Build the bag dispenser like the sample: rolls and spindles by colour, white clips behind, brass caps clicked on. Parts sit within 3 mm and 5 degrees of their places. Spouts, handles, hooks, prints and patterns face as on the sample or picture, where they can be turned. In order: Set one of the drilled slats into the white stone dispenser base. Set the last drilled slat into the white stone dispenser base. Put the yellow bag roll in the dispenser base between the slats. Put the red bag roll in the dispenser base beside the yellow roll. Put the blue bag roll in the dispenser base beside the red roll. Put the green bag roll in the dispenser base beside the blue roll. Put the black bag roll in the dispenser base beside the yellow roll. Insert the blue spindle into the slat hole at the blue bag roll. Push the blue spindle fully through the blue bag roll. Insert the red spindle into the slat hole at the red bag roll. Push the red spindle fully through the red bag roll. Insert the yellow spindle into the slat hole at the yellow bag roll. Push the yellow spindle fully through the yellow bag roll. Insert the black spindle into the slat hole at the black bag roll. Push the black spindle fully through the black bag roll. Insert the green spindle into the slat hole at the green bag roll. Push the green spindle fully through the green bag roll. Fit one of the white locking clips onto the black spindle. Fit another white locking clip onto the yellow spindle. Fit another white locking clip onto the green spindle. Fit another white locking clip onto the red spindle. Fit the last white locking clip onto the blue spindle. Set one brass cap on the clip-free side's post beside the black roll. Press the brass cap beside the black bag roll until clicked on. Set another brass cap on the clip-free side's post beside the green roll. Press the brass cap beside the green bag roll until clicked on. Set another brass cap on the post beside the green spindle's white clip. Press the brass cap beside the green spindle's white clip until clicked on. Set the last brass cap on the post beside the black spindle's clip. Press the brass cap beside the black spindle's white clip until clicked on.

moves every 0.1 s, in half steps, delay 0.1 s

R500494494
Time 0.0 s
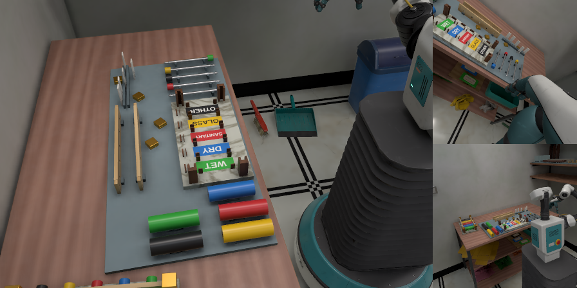C546 R589623510500600500400500493096t515488623i521606624m504606625r487607622l472604602e641616572

hold
Ri501500500r500489501l500498501
Ri502500500m501500500r500458494l502476507
Ri502500500m502500500r502437467l506446496
Rm502500500r503450448l507439468
Rl505462455
Rl501489465
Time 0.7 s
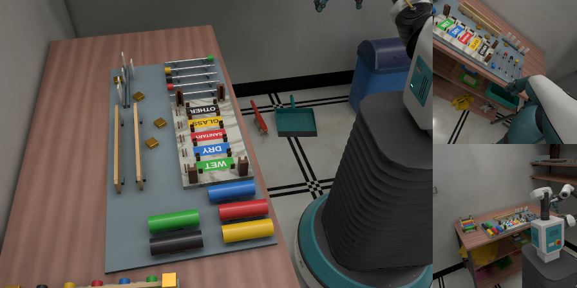C546 R589623510500600500400500493096t515488623i523606624m506606625r490540580l478541586e641616572

Rl500500486
Rr500501495l501500495
R501492496l501501497e492504501
R502482494l500501497e496494502
R502470494l500501499e502478501
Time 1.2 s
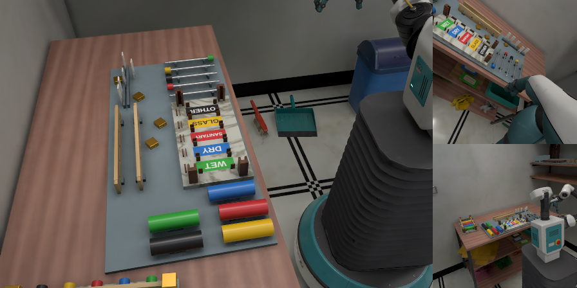C546 R589622510500600500400500493096t515488623i523606624m506606625r490540567l479539560e641616572

R502458494e507460501
R501448493502500501500e524442500
R501438493e541424495
R501434493e546416492
R501438493e531428495
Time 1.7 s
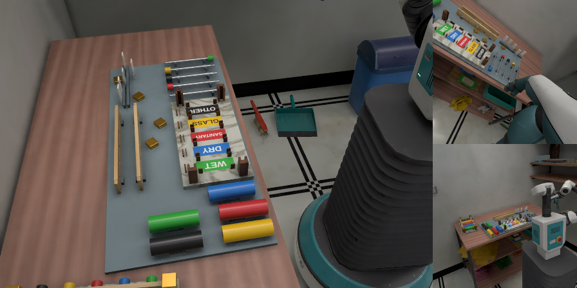C546 R590611510500600500400500493096t515488623i523606624m506606625r490541566l479539560e652597571

R498446493e510446501
R497448495e507450501
R495450496e503454503
R497452495e502456501
R498452493e502454501
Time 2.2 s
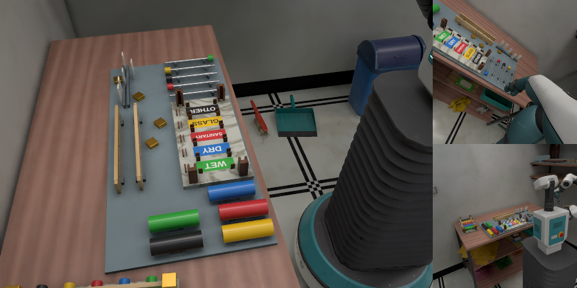C546 R590599510500600500400500493096t515488623i523606624m506606625r490541566l479539560e656581570

R498452493e503454503
R497448495e504450501
R497446495e506448500
R497448495e502450501
R497450495e497456503
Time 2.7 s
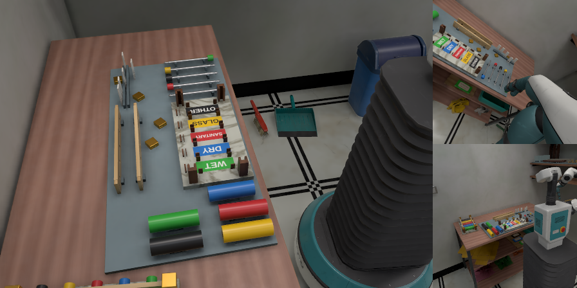C546 R590585510500600500400500493096t515488623i523606624m506606625r490541566l479539560e660565569

R495452493e496460505
R494452495e495460503
R497458495e488470508
R497466495e475486513
R497478495e477498512
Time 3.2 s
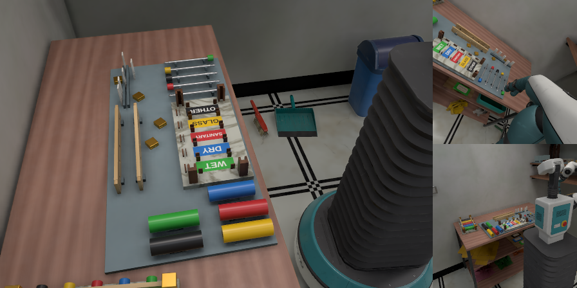C546 R590576510499600500400499493096t515488623i523606624m506606625r490541566l479539560e659554569

hold
hold
hold
hold
hold
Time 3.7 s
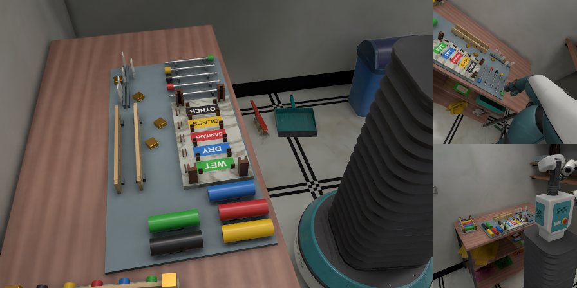C546 R589575510500600500400500493096t515488623i523606624m506606625r490541566l479539560e658554570

hold
B502500504
B506500514
B511500528
R490498494500500497500 B516500541
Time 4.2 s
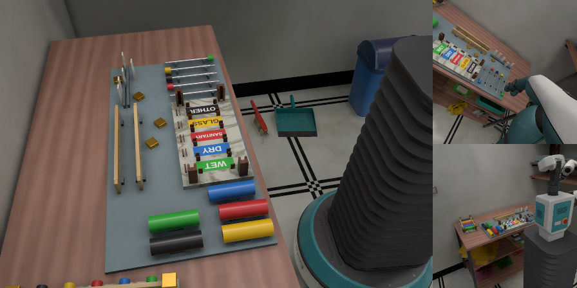C546 R586574507499600500401499489096t515488623i523606624m506606625r490541566l479539560e651553570

B521501552
B525501561
B529502569
B530502573
B531502577
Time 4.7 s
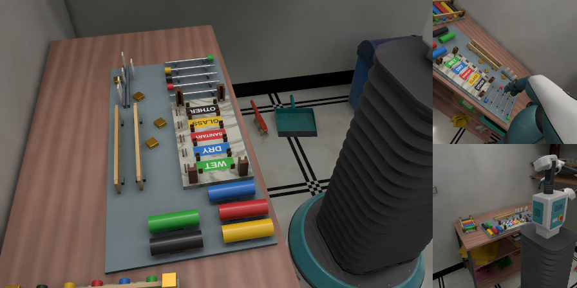C546 R559575486500600500406500467096t515488623i523606624m506606625r490541566l479539560e610553562

B530502577
B530502574
B528501570
B526501563
B521501553
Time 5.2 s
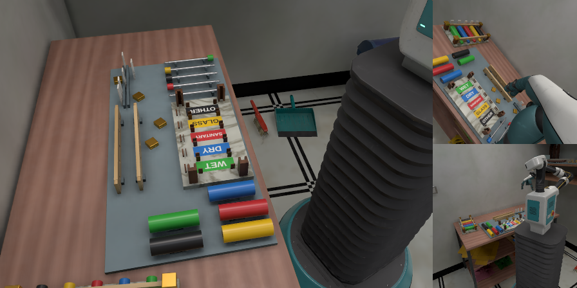C546 R536575456500600500418501443096t515488623i523606624m506606625r490541566l479539560e566553543

B517501542
B512500530
B507500517
hold
hold
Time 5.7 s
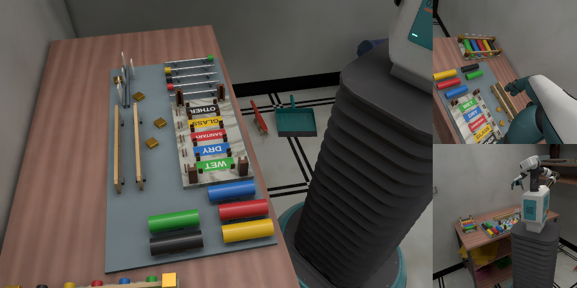C546 R530575443500600500424501435096t515488623i523606624m506606625r490541566l479539560e551553533

hold
hold
hold
hold
hold
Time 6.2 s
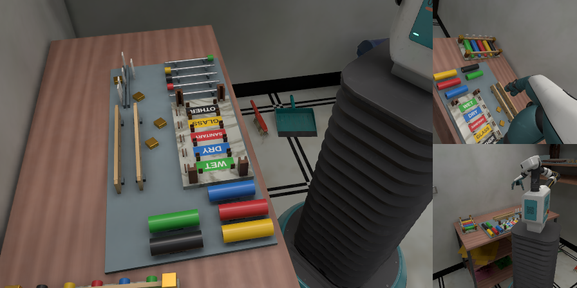C546 R531575444500600500424500435096t515488623i523606624m506606625r490541566l479539560e551553533

R499496492498500499500
R499498489497502497500
R497500485495504496500
R496502480494504492500
R495504475491504489500
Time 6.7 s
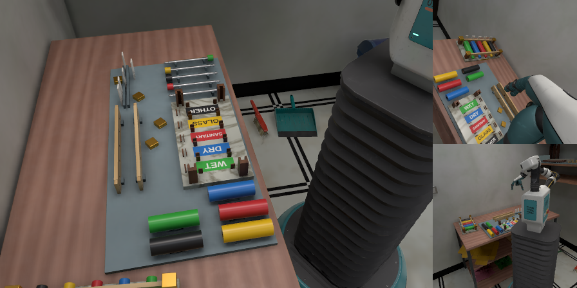C546 R530575442502600498423500437096t515488623i523606624m506606625r490541566l479539560e550554532

R494506471488506487500
R490506468485510484500
R489508464483512480500
R488512458481512479500
R489514454480514475500
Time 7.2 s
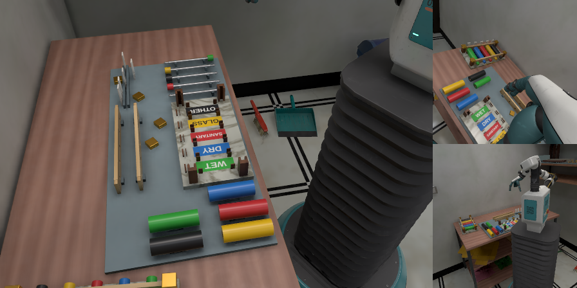C546 R529578435516598484419504442096t515488623i523606624m506606625r490541566l479539560e542561529

R489516451478516473500
R486518449478518468500
R484520444476520464500
R484520442473524458500e461576469
R484520439472528452500e462592465
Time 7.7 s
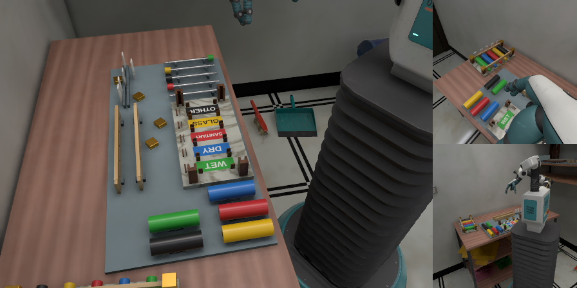C546 R526583423537585462413517453096t515488623i523606624m506606625r490541566l479539560e534573524

R484518436470532446500e471590467
R481514436470534440500e484572473
R481510439470536437500e488570477
R477502444468538433500e497560479
R473496448469538429500e499558486
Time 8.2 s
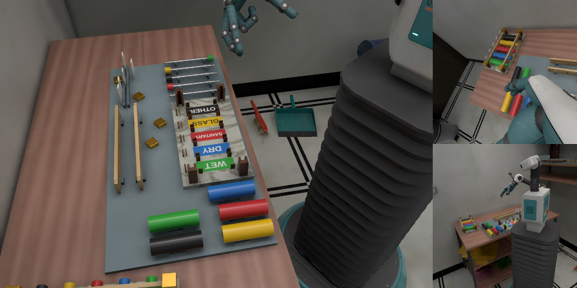C546 R522586408555546430419550469096t515488623i523606624m506606625r490541566l479539560e528593516

R465492454469540423500
R460486460470540419500
R452486467468540414500
R444486473466540410500
R435490481469540407500
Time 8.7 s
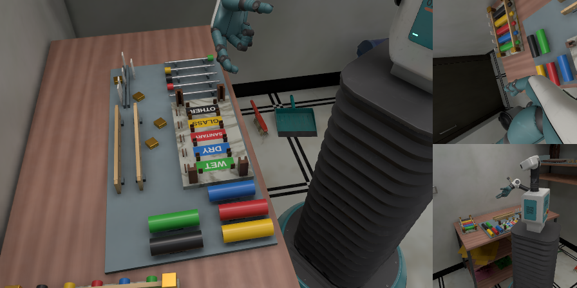C546 R511582398538487408459586471096t515488623i523606624m506606625r490541566l479539560e530606512

R425494489469540405500
R419500496467538400500
R414510505465538399500
R412520514464536398500
R408530521464536398500
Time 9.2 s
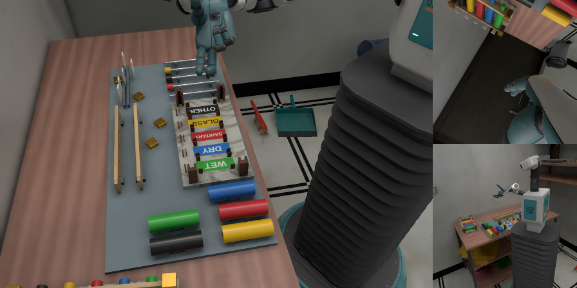C546 R488581398478452415522582448096t515488623i523606624m506606625r490541566l479539560e534616510

R407542528461536395500
R408552534458536395500
R408564542452536396500
R411572548448536398500
R412582556444540396500
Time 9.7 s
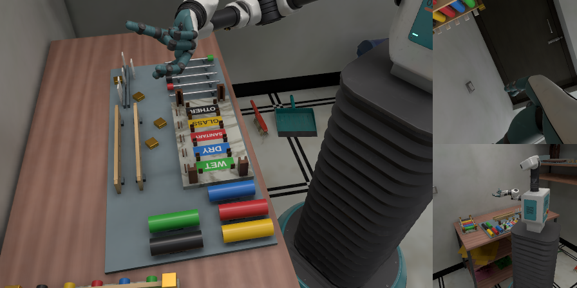C546 R459598410415480450549509413096t515488623i523606624m506606625r490541566l479539560e540625508

R414586563438544400500
R417588572435550404500
R425582572434552414500
R436570569438552428500
R445560561446550440500
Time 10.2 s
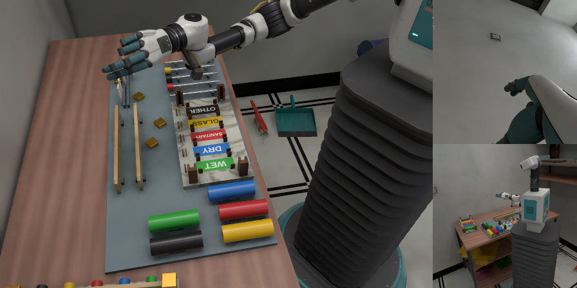C546 R440620428407532481497444417096t515488623i523606624m506606625r490541566l479539560e545633505

R456548552455548451500
R465538544463544457500
R474532536470542461500
R482528527476536464500
R490526518482532466500
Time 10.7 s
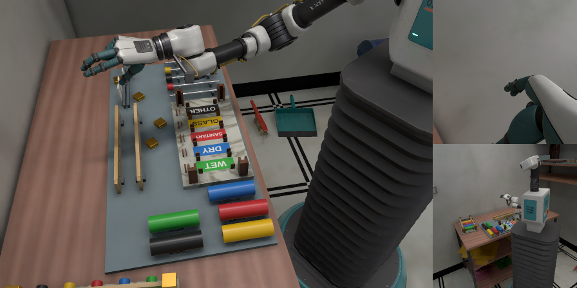C546 R431635442425567498441433455096t515488623i523606624m506606625r490541566l479539560e545638496

R499526510483528467500
R506524502488522468500
R510522498490518468500
R514520493492514469500
R518520489492512469500
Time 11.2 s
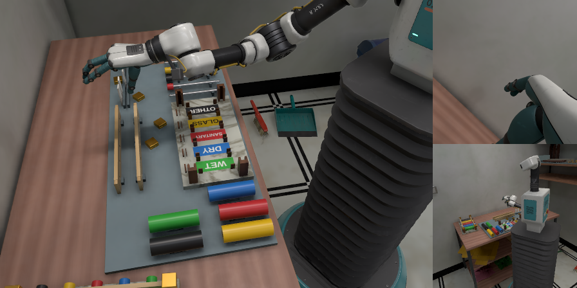C546 R432643443447585502417449476096t515488623i523606624m506606625r490541566l479539560e543640488

R520520486494508471500
R521518481494506474500
R523514483495504475500
R523512483495502478500
R523508483497500479500
